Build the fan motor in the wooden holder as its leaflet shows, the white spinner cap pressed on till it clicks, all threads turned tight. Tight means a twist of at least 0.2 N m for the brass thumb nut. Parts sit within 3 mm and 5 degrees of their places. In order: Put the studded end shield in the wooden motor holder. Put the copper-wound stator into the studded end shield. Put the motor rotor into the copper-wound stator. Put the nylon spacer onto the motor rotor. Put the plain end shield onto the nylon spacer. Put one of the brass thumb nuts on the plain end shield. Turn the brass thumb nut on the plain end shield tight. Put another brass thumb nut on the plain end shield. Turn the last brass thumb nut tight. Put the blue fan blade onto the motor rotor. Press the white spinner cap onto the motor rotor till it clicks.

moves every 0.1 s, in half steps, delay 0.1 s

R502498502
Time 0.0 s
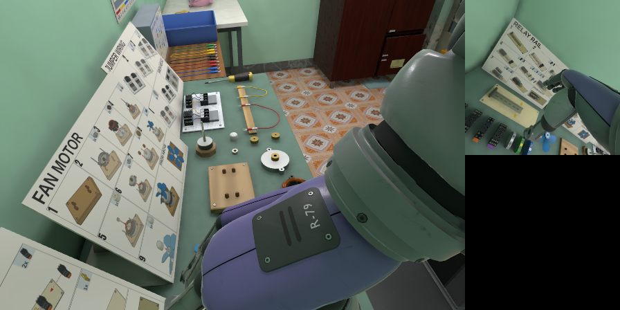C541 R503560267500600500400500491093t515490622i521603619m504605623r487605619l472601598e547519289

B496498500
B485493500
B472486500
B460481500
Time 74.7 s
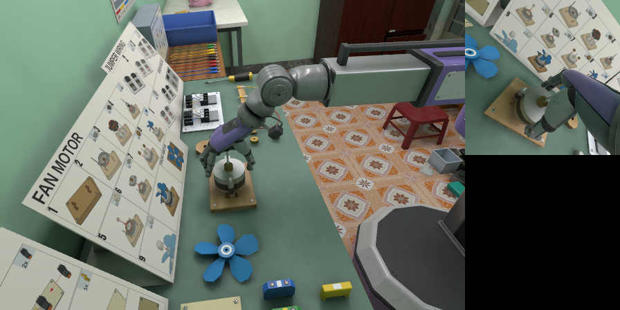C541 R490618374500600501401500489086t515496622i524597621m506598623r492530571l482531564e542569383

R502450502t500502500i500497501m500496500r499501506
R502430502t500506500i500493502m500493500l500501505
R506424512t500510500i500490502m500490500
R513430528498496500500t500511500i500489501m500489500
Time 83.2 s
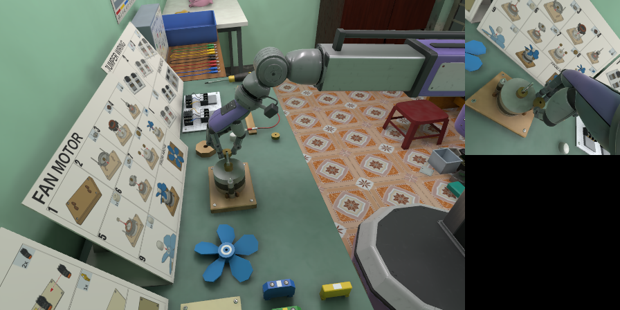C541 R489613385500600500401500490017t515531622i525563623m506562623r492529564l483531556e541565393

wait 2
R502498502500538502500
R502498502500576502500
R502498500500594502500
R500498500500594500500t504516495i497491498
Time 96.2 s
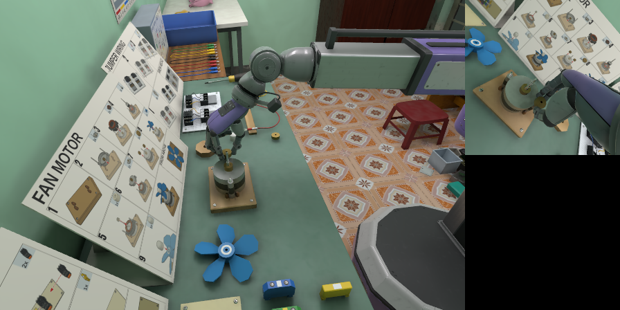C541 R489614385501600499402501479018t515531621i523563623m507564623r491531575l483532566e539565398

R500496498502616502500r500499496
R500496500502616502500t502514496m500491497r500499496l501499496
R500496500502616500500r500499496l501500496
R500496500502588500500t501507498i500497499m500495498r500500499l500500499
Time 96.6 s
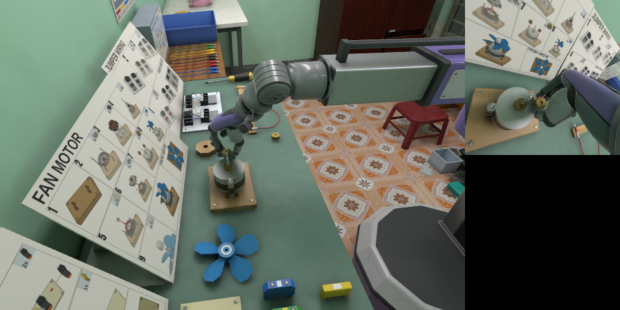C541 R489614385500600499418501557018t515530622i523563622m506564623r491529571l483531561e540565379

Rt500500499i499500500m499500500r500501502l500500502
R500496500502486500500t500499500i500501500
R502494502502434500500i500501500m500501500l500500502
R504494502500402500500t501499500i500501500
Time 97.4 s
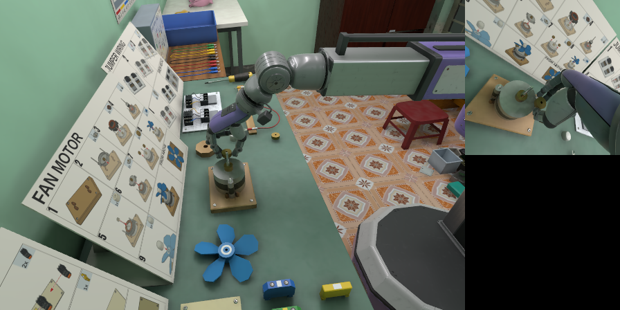C541 R489613385501600501400501499025t515527621i523567622m505567623r491530572l483531562e542565388

R500496502498386500500m501502500r500500502l500500503
R500498502498388500500t501501500i500502500m501501500r500501505l499501509
R500500502496388498500t501507499i500499500m501498500r500501503l499501507
R500500504496410498500t500500501i501502500m500501500r500501503l499502506
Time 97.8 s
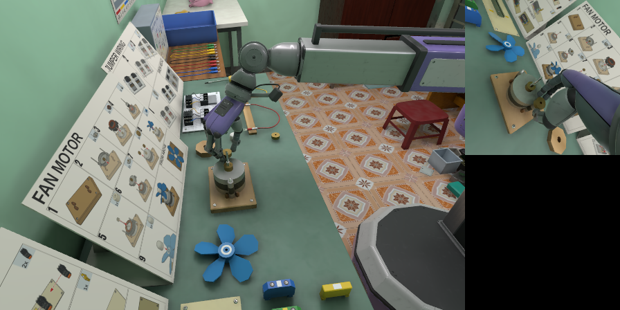C541 R489613385500600502430501428028t515526621i523569623m506569622r492531576l483531567e533565404

R500498504496452500500t500504499i500499500m500499500r499500500l500501501
Rt501509498i500497500m500497499r500499496l501500497
Rt500499500i500499500m500500501r500500501l500500501
Rr500500501
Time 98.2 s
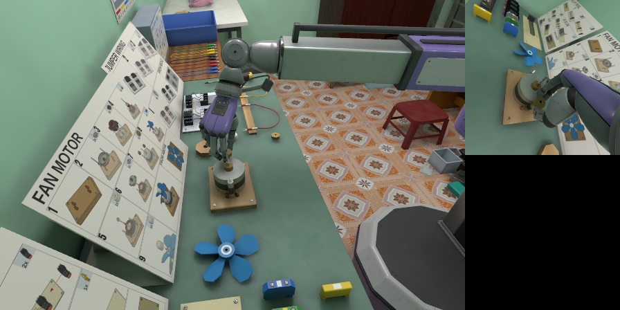C541 R489613385499600500456500410022t515530621i523567623m506567622r491531576l482532568e523565410

Rm500501501
Ri500498500m500496500
R502500500m500494500
hold
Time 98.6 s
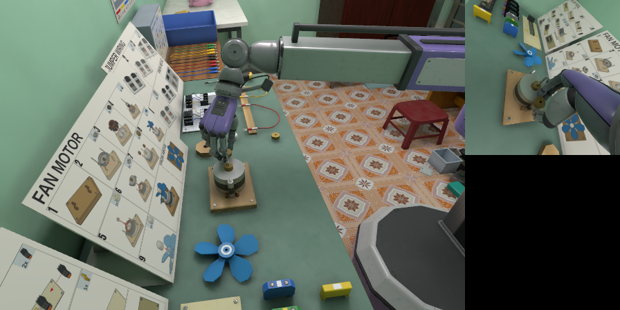C541 R489613385500600500456500410025t515527622i524567623m506566623r491531578l481532570e523565410

Ri500498500m500496500
Ri500498500
Ri500498500m500499499
Ri500497500
Ri500497500
Rt500504499i499500500m500497499r500500499
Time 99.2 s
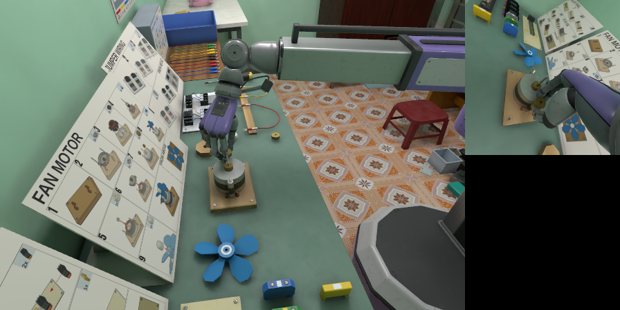C541 R489614385500600500456500410022t515527622i524564623m506563623r491531578l481532570e523565410

Rt501510497i499497499m500494498r500499496l501500498
Rt501515495i499495498m500491497l502499496
R502496502500506500500t501514496i500494498r500499496
R502496502500544500500i499494498r500499496l502500496
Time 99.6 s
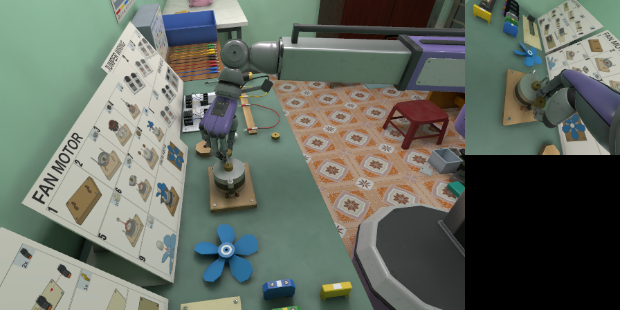C541 R489614385500600500455500411018t515530621i523564622m507562623r491531576l482531567e523565410

R502498500502586500500r500499496l502500496
R504496500502608500500i499494499r500499496
R504496500500612500500t502512496r500499496l501499496
R502498498500616502500
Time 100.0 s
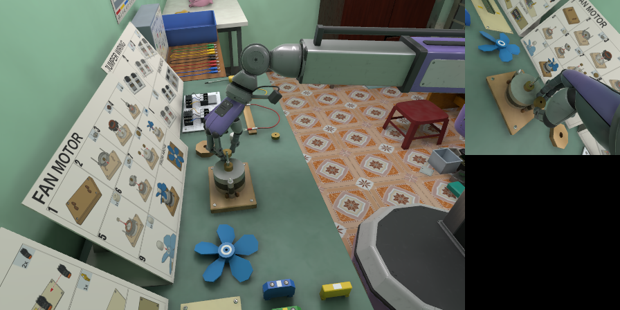C541 R489614385501600500413501451018t514530621i523563622m507562623r491529572l484531563e534565403

R502498498502614502500m499491497r500499496l500500496
R502496498502614502500t503513496r500499496
R502496498502616502500
R500498498502614502500r500500496l500500498
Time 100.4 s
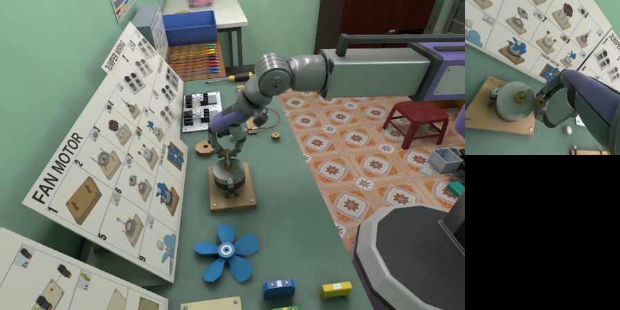C541 R489614385501600499404501529018t514530621i524563622m506561623r492528568l483531558e542565386

R498496498502606500500t503510497i499496499m500494497r500500498l500500499
R498496498502568500500t501503499i500499500m500498499r500500499l500500501
R500496500504518500500t499500500i500501500m500501500r500500502
R502496500502458500500t501500500m500501500
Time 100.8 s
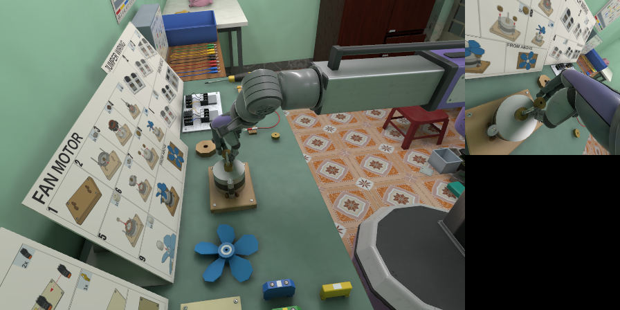C541 R489614385500600499437500578019t513528621i523563623m507562623r492528566l483531557e535565371

R502496500500414498500t501500500i500501500m500501500
R502496502500392500500t501499500i500501500m500501500
R502496502498386502500t500497500i500503500m500503500
R502498502498386502500i500504500m500503500
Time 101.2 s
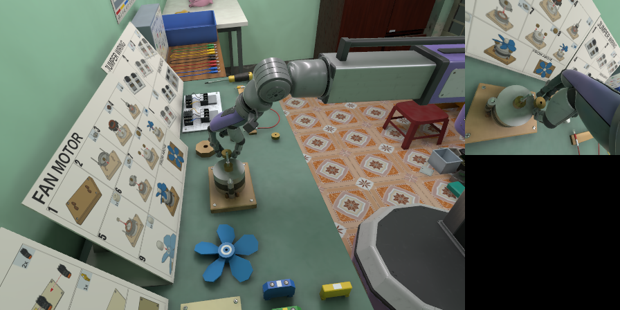C541 R489613385501600501404501529022t514528622i524565623m506565623r492528568l483531559e541565380

R502498504498388500500i500502500
R500498504498386500500i500501500m500504500r500501503l500500502
R500496504498386500500t501502500m500497499r500503510l499502512
R500498504496386500500t501505500i500497500m500494499
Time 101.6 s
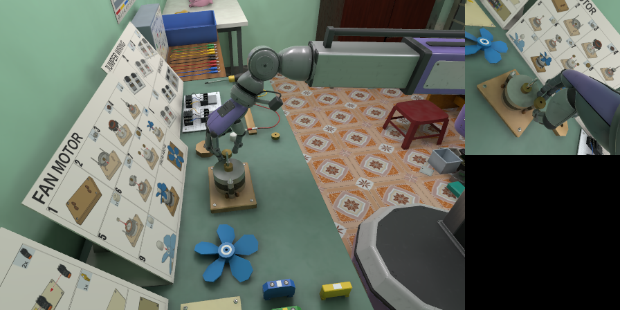C541 R489613385501600501413501452028t514525621i524568623m506568623r492529570l483531560e538565398

R500500504496394500500m500494499
R500500502496430500500t500504500m500496500
R502498502498476500500t500503500i500501500m500501500
R504498500498538498500t500501500i500499500m500499500
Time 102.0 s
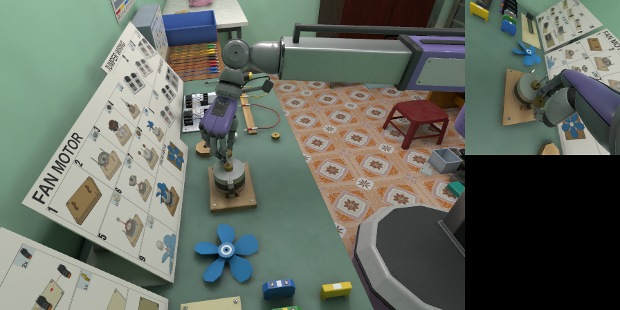C541 R489614385499600500455500411020t515529622i524566623m506563623r492531578l482532570e524565409

R504498500500588498500t501507498i499496499m500497499r500499497l501499499
R504498500500610500500t502512496i499493499m500493497r500499496l501499496
R502498500500614502500t502513496i499493499m499492497l502499496
R502496498500614502500t502513496i499493499m499491497r500499496l502499496
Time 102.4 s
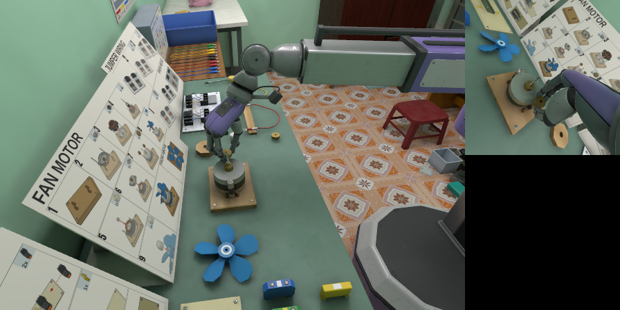C541 R489614385501600500413501451018t514531621i523565623m507563623r492530576l482532568e534565403

R502496498502616502500r500499496l501500496
R500496498502614502500r500499496l501499496
R500496498502614502500t503514495r500499496l501499496
R498496498502616502500r500499496l501500496
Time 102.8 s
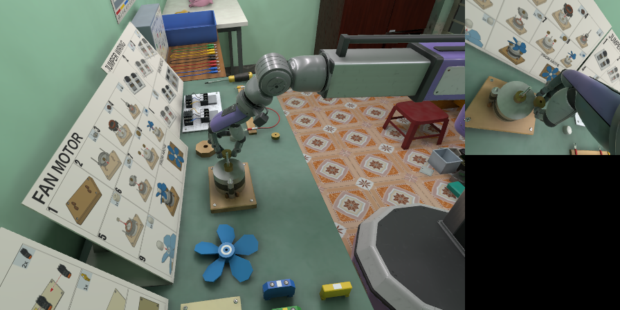C541 R489614385501600499404501529017t514531622i523564623m506562623r492529572l484531563e542565386

R498496498502608502500t503511497i500496499m500495498l500500498
R498496498502566500500t501504499i500499500m500498499r500500501l500500501
R498496500502518500500t501500500i500501500m500501500
R500496502502458500500t501500500
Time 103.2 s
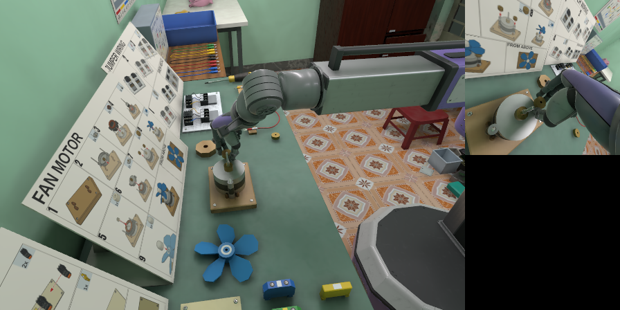C541 R489614385500600499437500577018t512530622i523564623m506562623r492529570l484530560e535565371

R500496502500414500500t501500500i500502500m500501500l500500502
R502496502500392500500t501500500m500501500
R502496502500388500500t500497500i500503500m500503500
R502496504498386502500t500496499i500504500m500506499r500501502l500501502
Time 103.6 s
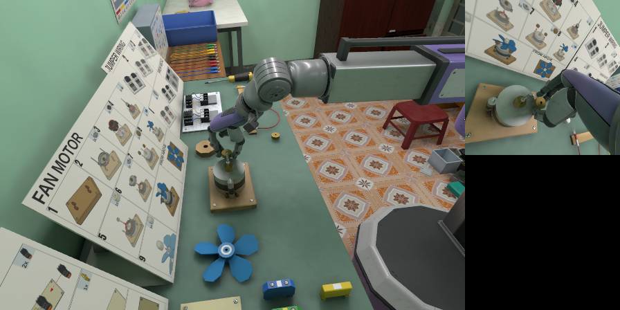C541 R489613384501600500404501529022t514528622i523566623m506565623r492529572l483530562e541565381

R500496504498386502500t501496499m501506499r500501503l499501504
R500498504498386502500t501498500m501504500r499502504l499501505
R500498504498388500500t501502500i500498500m501498500r499502505l499502507
R500498504496388498500t501505501i500496500m500494501
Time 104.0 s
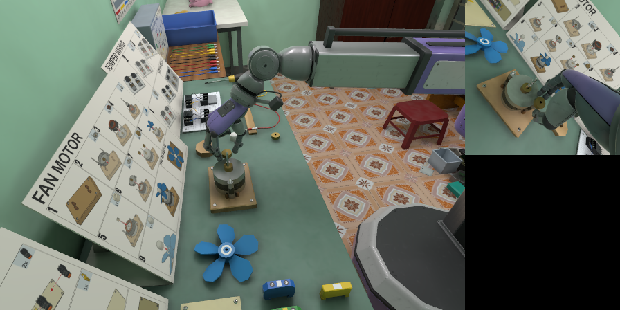C541 R489613385500600502413501451031t514524621i523570623m506570623r492530575l482531566e538565398

R500500502496394498500i500495500m500496500
R500500502496428500500t500504500i500495500m500495500
R500498502498478500500t500505500i500499500m500495500
R502498502498540498500t500505500m500496500
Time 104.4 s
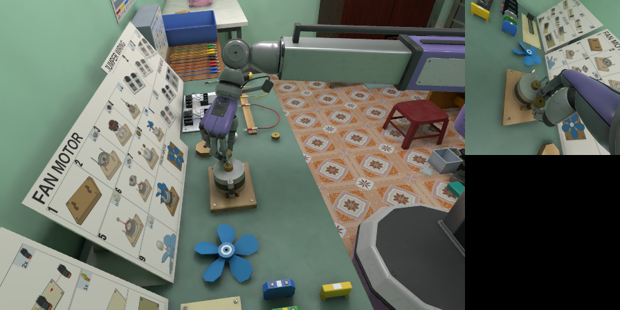C541 R489614385499600500455500410021t515529622i524566623m506565623r491532579l482532570e524565409

R504498500500588498500t500505498i500495499m500498499r500499498
R504498500500610500500t501509497i499492499m500498498r500499496l501499497
R502498498500614502500t503514495i499490498m499494497l501499496
R502496498500614502500t504514495m499493497r500499496l502499496
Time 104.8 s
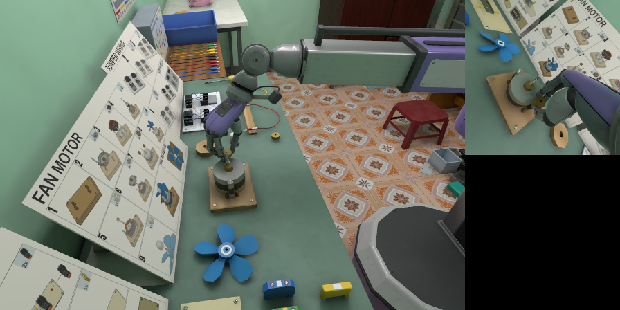C541 R489614385501600500413501451018t513531622i524564623m507563623r491531577l482532569e534565403

R502496498502614502500t504515495i499491498m499493498r500499496l502500496
R500496498502614502500t505515495m500494498r500499496l502500496
R500496498502616502500r500499496l501499496
R498496498502616502500r500499496l500499496
